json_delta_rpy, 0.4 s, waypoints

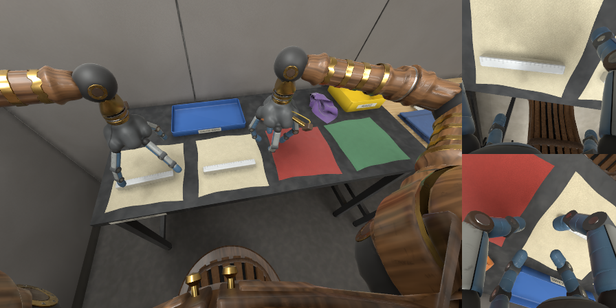R 519 -237 139, 0 0 -100, 25 97 0, 65, tips 0 -42 179, 43 0 178, -1 42 178, -43 0 179. L 511 224 140, -2 0 -100, 83 -56 -2, 195, tips 0 109 180, 141 0 161, 0 -108 179, -143 0 160. Base. Head -10 54. Camera 108 -13 654, 58 -10 -81, -17 -99 0

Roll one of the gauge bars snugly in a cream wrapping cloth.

{"right": {"grip": 0.37, "thumb": {"thumb_x": 0.0, "thumb_y": -5.0, "thumb_z": 2.0}, "index": {"index_x": 7.0, "index_y": 0.0, "index_z": 3.0}, "middle": {"middle_x": 1.0, "middle_y": 5.0, "middle_z": 2.0}, "ring": {"ring_x": -7.0, "ring_y": 0.0, "ring_z": 2.0}}, "left": {"position": {"x": 0.0, "y": 0.2, "z": -0.1}, "thumb": {"thumb_x": 0.0, "thumb_y": 1.4, "thumb_z": -0.6}, "index": {"index_x": 4.3, "index_y": 0.0, "index_z": -4.0}, "middle": {"middle_x": 0.0, "middle_y": -1.3, "middle_z": -0.5}, "ring": {"ring_x": -2.7, "ring_y": 0.0, "ring_z": -2.9}}, "base": {"forward": 0.0, "left": 0.1, "turn_left": 0.0}}
